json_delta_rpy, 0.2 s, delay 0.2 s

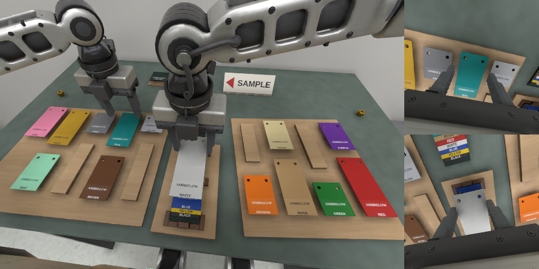R 319 49 75, -1 0 -100, 0 -100 0, 57. L 421 246 52, 0 0 -100, 1 -100 0, 63. Base. Head 6 52. Camera 115 8 374, 62 7 -78, 11 -99 0

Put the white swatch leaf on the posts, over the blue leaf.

{"right": {"position": {"x": 0.0, "y": 0.2, "z": -18.0}, "grip": 0.49}}
